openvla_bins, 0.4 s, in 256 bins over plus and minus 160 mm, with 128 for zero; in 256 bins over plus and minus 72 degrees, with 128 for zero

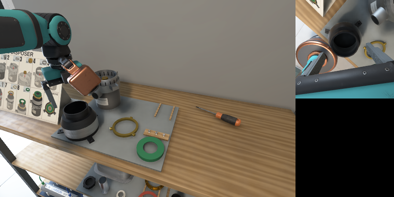R -270 -3 541, 0 83 55, 75 -36 55, 110. Base. Camera 461, 0 -83 -55

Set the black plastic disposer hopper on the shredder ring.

128 150 143 128 128 128 255 128 128 128
